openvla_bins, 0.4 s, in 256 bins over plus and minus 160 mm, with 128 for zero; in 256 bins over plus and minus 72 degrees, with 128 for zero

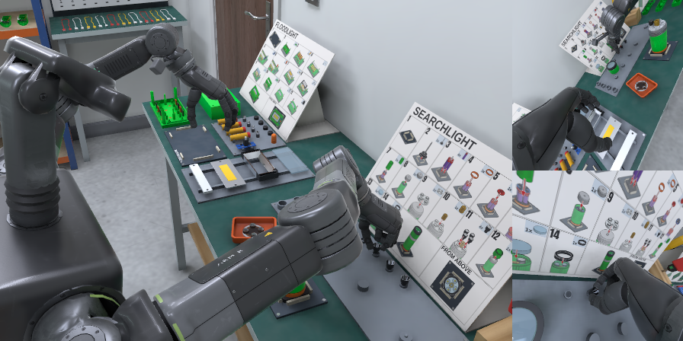R 263 161 1061, 1 85 53, 99 7 -13, 4, tips 15 32 124, 16 59 126, 7 44 67, -10 41 59, -21 40 54. L -109 -112 1178, 0 85 53, -99 -8 13, 67, tips 15 -6 124, 21 -88 126, 4 -88 126, -13 -88 122, -28 -90 109. Base. Camera 1533, 0 -85 -53

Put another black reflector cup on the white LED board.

121 95 103 128 128 128 0 128 128 128 128 128 128 128 128 128 128 128 128 128 128 128 128 128 128 128 128 128 177 128 128 128 128 128 128 128 128 128 128 128 128 128 128 128 128 128 128
